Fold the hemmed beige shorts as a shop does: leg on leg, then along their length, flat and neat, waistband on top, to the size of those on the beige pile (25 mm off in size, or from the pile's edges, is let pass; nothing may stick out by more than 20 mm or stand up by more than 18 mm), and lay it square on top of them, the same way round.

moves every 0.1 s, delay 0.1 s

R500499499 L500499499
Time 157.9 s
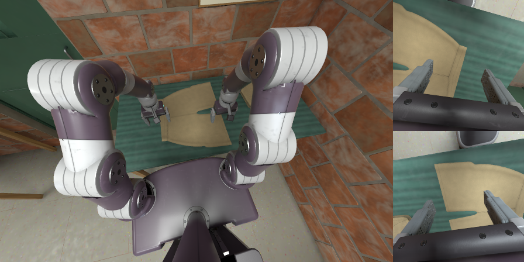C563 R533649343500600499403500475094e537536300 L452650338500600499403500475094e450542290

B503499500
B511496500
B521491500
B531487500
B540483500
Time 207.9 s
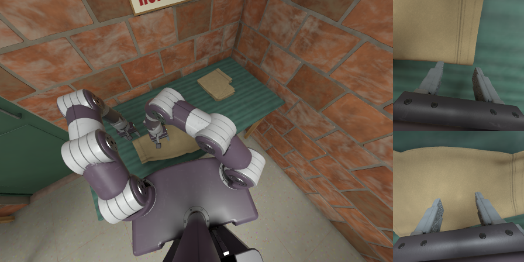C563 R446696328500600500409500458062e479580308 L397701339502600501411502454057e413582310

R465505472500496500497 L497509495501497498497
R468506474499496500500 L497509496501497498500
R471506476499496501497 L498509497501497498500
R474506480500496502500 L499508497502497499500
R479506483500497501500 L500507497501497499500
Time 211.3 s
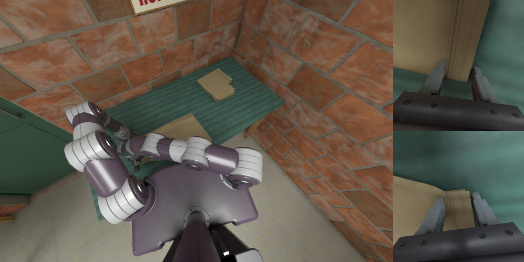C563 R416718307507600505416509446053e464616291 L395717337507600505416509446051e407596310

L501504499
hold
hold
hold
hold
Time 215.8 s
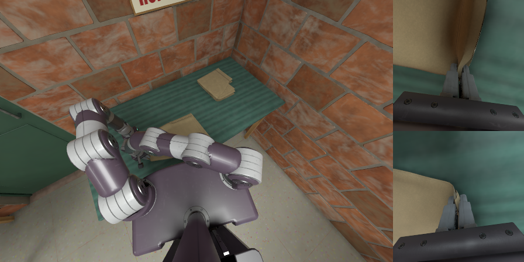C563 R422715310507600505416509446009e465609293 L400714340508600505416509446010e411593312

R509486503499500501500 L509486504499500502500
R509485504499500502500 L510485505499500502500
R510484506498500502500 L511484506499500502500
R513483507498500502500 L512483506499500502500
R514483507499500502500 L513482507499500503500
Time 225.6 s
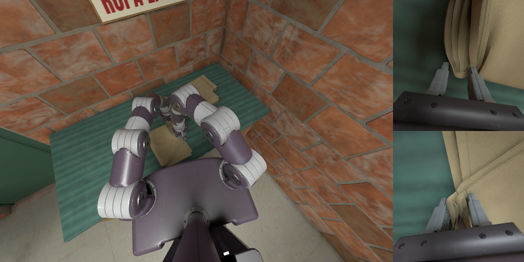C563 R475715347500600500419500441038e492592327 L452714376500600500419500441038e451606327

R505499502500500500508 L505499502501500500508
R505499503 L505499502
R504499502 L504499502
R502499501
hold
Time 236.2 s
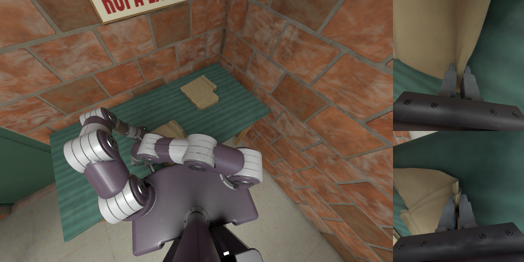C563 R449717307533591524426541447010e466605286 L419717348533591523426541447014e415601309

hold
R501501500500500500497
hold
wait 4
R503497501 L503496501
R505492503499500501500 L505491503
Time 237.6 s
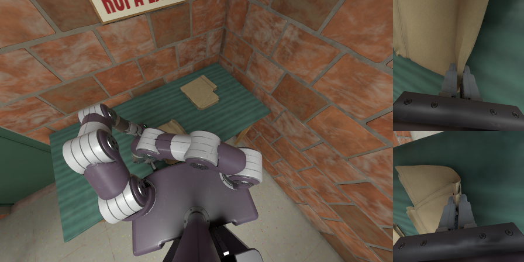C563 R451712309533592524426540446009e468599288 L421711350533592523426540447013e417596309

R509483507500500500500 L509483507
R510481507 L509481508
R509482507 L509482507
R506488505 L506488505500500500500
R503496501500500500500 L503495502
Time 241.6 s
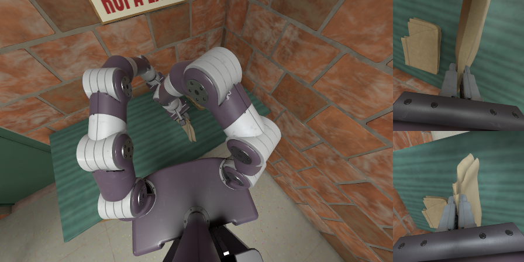C563 R487648344528594520424534445009e509545299 L458647385528594520424534445013e445562311

hold
hold
hold
hold
hold
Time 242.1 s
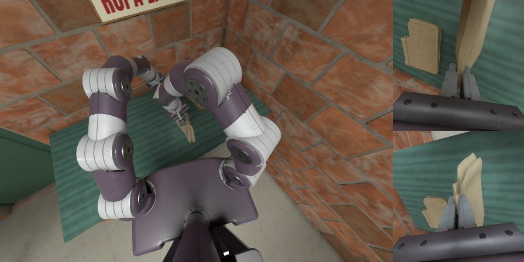C563 R487648344528594520424534445009e509545299 L458647385528594520424534445013e445562311

hold
hold
hold
hold
hold
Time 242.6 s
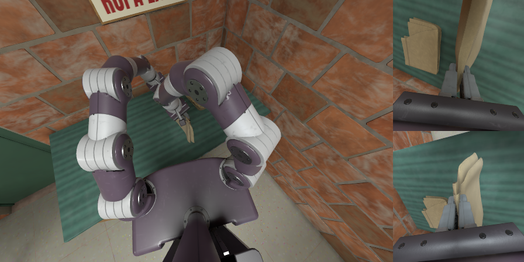C563 R487648344528594520424534445009e509545299 L458647385528594520424534445013e445562311

hold
hold
hold
hold
hold
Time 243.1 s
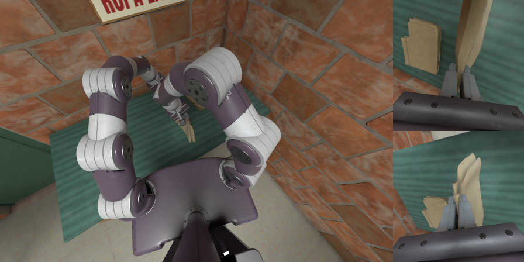C563 R487648344528594520424534445009e509545299 L458648385528594520424534445013e445562311

hold
hold
hold
hold
hold
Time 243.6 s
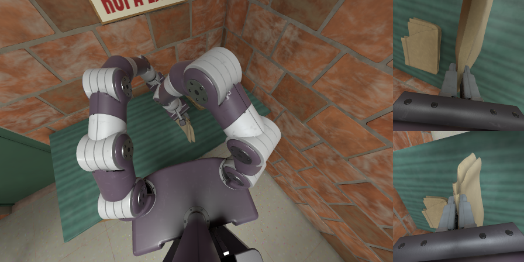C563 R487648344528594520424534445009e509545299 L458647385528594520424534445013e445562311

hold
hold
hold
hold
hold
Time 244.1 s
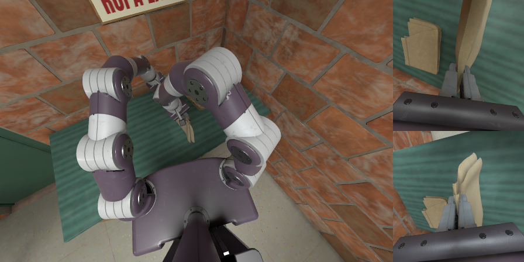C563 R487648344528594520424534445009e509545299 L458648385528594520424534445013e445562311

hold
hold
hold
hold
hold
hold
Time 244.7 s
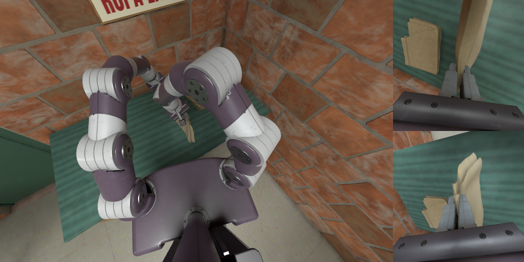C563 R487648344528594520424534445009e509545299 L458648385528594520424534445013e445562311

hold
hold
hold
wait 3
B503497500
B508491500
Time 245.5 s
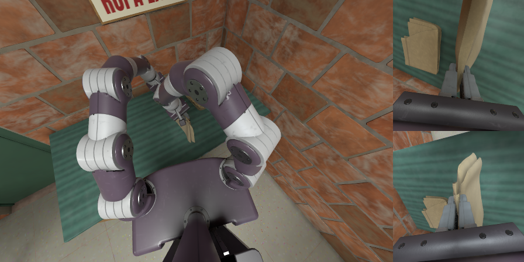C563 R487648344528594520424534445009e509545299 L458647385528594520424534445013e445562311

B514485500
B520478500
B526472500
B532466500
B536462500
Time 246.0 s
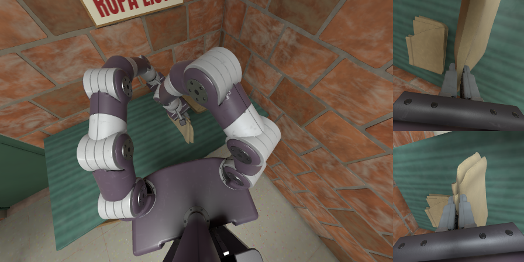C563 R488648345528594520424535445009e509545301 L458647386528594520424534445013e446563313

B540458501
B543454501
B546451500
B547449500
B548448500
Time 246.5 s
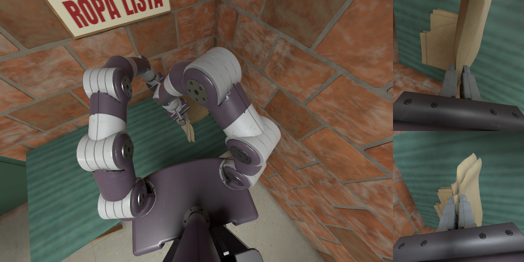C563 R487648345528594520424535445009e509545300 L458648386528594520424534445013e445562312

B547449500
B547450500
B545452500
B542455500
B540457501
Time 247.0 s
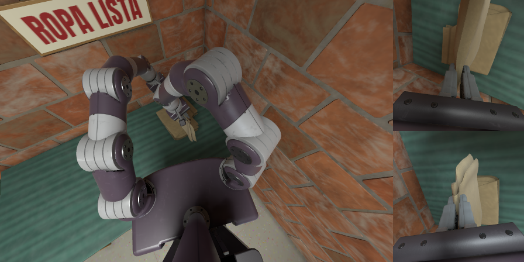C563 R487649344528594520424534445009e508545299 L457648385528594520424534445013e445562311

B536462501
B531467500
B525473500
B519479500
B513486500
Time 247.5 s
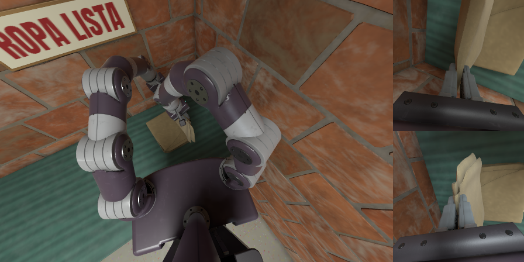C563 R487649344528594520424534445009e508545298 L457648385528594520424534445013e444562310

B508492500
hold
hold
hold
hold
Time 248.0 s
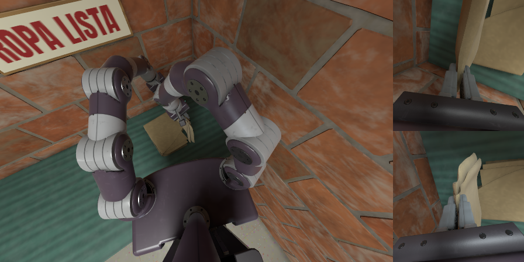C563 R487648344528594520424534445009e509545299 L458647385528594520424534445013e445562311

hold
hold
hold
hold
hold
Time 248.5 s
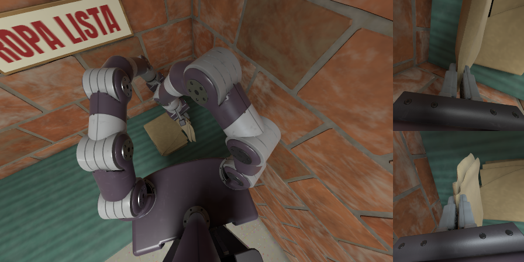C563 R487648344528594520424534445009e509545299 L458648385528594520424534445013e445562311

hold
hold
hold
hold
hold
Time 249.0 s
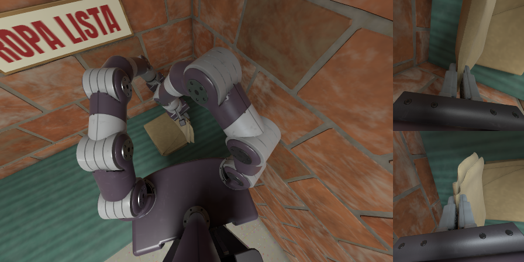C563 R487648344528594520424534445009e509545299 L458648385528594520424534445013e445562311

hold
hold
hold
hold
hold
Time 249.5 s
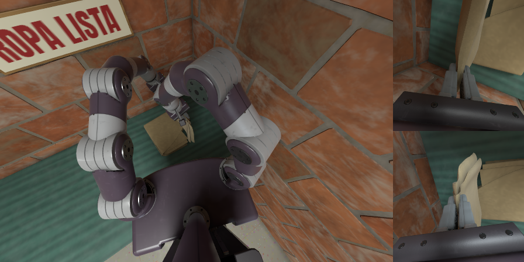C563 R487648344528594520424534445009e509545299 L458647385528594520424534445013e445562311

hold
hold
hold
hold
hold
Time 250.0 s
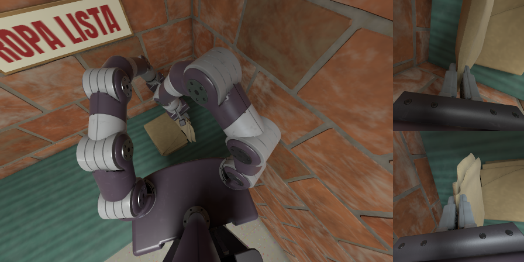C563 R487648344528594520424534445009e509545299 L458647385528594520424534445013e445562311

hold
hold
hold
hold
hold
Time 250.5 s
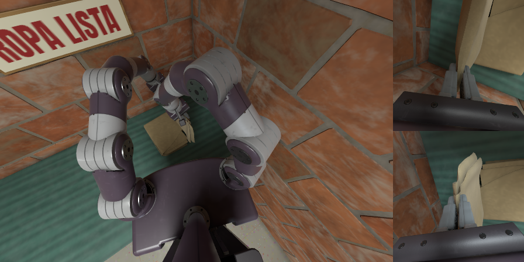C563 R487648344528594520424534445009e509545299 L458648385528594520424534445013e445562311

hold
hold
hold
hold
hold
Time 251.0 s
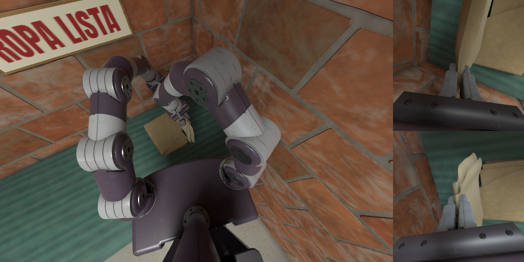C563 R487648344528594520424534445009e509545299 L458648385528594520424534445013e445562311

hold
hold
hold
hold
hold
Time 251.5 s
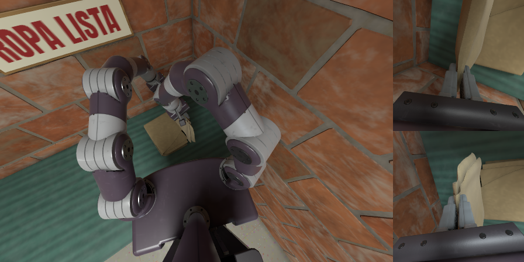C563 R487648344528594520424534445009e509545299 L458648385528594520424534445013e445562311

hold
hold
hold
hold
hold
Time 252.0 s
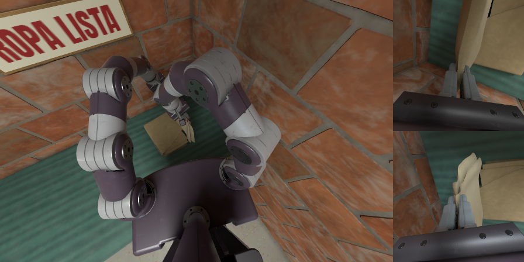C563 R487648344528594520424534445009e509545299 L458648385528594520424534445013e445562311

hold
hold
hold
R501499500
R501500502 L500500501
R501502505501499499500 L500501504501499499500
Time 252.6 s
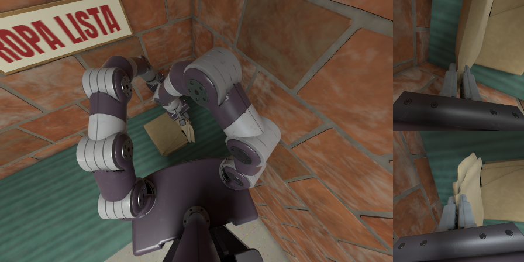C563 R487648344528594520424534445009e509545300 L458647385528594520424534445013e445562311

R501503507 L500503507
R501503508501498499500 L499503508501499499500
R502503510501498498500 L499503508502498498500
R502504510502498498500 L500503508502498498500
R502504511 L500504509502498499500
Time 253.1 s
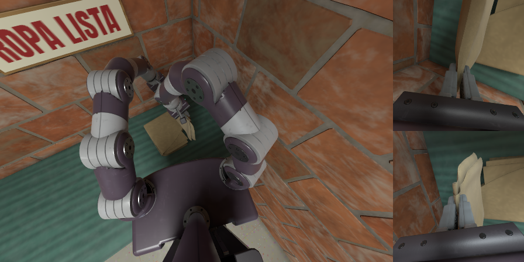C563 R488651349529593522426537444009e507547302 L457650389529593522426537444013e444566314

R502504512502498498500 L499504510502498499500
R502504513502498498500 L499504511502498498500
R502504512502498498500 L499504511502498498500
R502504512502498498500 L499504510502498498500
R502504512502498498500 L499504509502498498500
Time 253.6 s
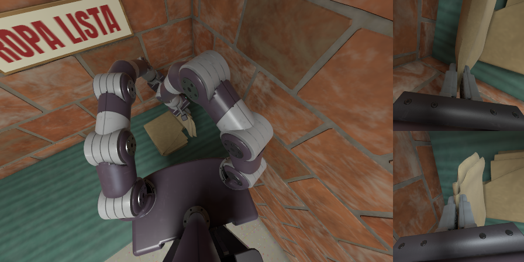C563 R488653356532591526429541443009e505551306 L457653395531592525429540442013e443571317

R502504512502498499500 L499504509502498498500
R502504511501498499500 L499503509502498499500
R502503510501498499500 L499502509502498499500
R501502509502498499500 L500503508
R501502507 L500502506501499499500
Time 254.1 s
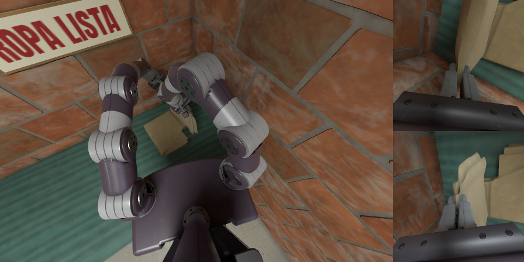C563 R489656363533590528432543441009e504554310 L456655401533590529432544441013e442576320

R501502506501499499500 L500502505501499499500
R501500503 L500500502501499499500
L500499500
hold
hold
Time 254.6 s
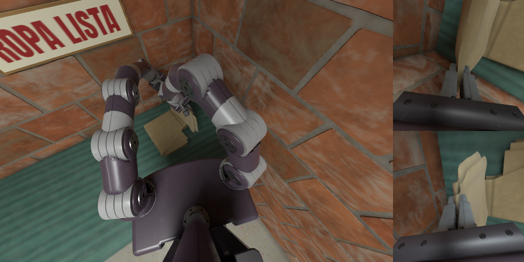C563 R489657366533589530433545440009e503556311 L456657403534589530434545440013e442579321

hold
hold
hold
R500499498
hold
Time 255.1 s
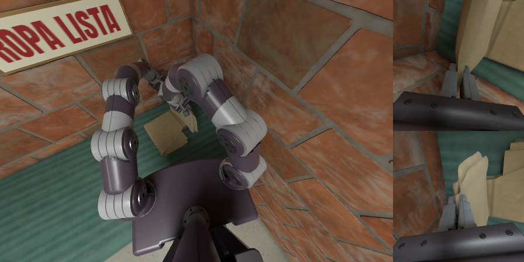C563 R489657366533589530433545440009e503556312 L456657403534589530434545440013e442579321

hold
hold
hold
hold
hold
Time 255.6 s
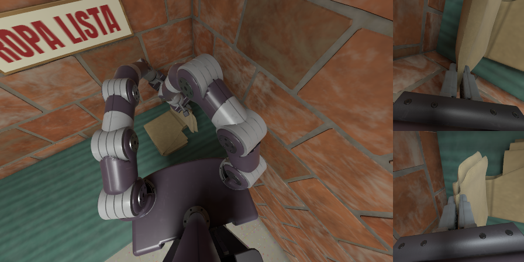C563 R489658365533589530433545441009e503556312 L456657403534589530434545440013e442579321

R500502499 L500502499
R499506499 L499506499
R498508499 L498508499
R497509498 L497509498
R496510497 L496510496
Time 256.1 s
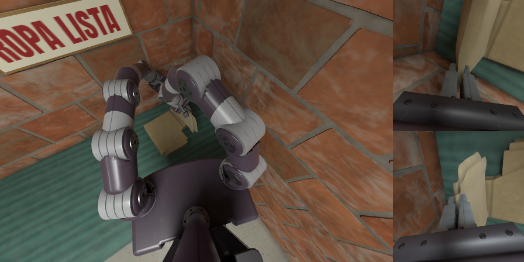C563 R489660365534589530433545441009e502557312 L455659403534589530434545440013e442581322

R496511495 L495511494
R494511494 L493511493500500501500
R491511493 L491511493499500501500
R490512491499500501500 L490511492
R489511490 L489511490499500501500
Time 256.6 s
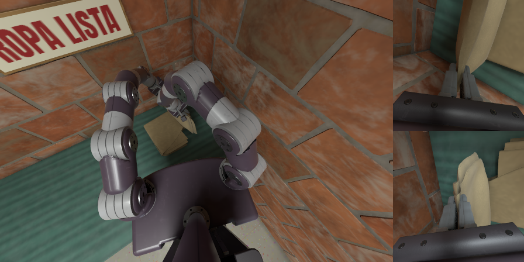C563 R485666363534589530433545441009e498562313 L452665401533590530433545440013e440582322

R488510489499500501500 L488510489
R487509488 L487509488500500501500
R487509487500499501500 L487508486
R487509485499499501500 L487507485499500501500
R487508486499500501500 L487508485
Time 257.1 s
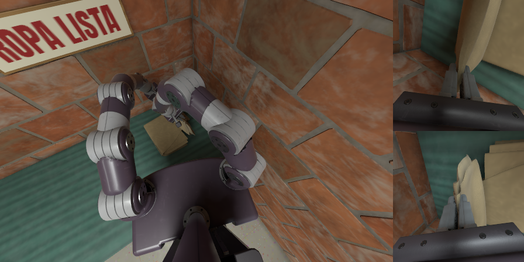C563 R479673358532590529433544440009e493566312 L445671395532590529433544440013e436582320

R488509487 L487509487499500501500
R488510488499500501500 L488510488
R489509489 L489509489
R490508489 L491508489500500501500
R491508490500500501500 L492508490
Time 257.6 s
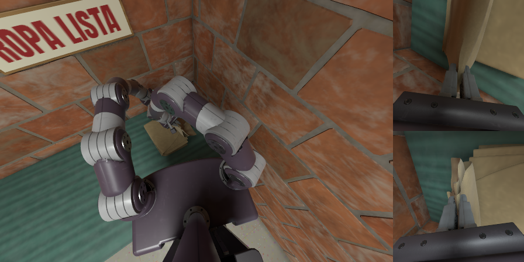C563 R472678351532591528433542439009e488570310 L438677389531591528433542439013e432582319

R493508491 L492507491499500501500
R494506492 L494506492
R497503496 L497503495
R500500498
R501499499499499501500
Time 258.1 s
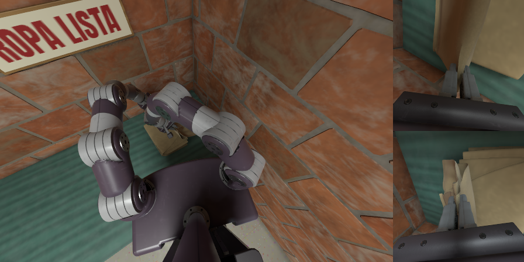C563 R468682347531591528432542440009e485573308 L434681385530591527432541439013e430583318

hold
hold
hold
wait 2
R499501497 L499501497
R497504494 L496504494
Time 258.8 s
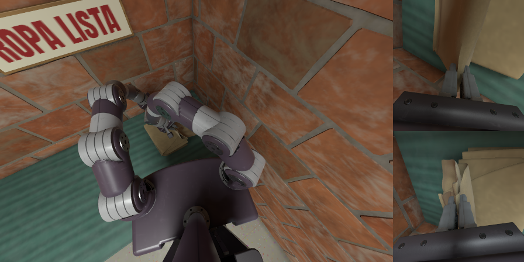C563 R468682347530591527432541439009e485573308 L434681385530591527432541439013e430583318

R494506492 L494506493
R493507492 L493507492
R493508491 L493507491
R493509491 L493508491
R492509490 L492509490
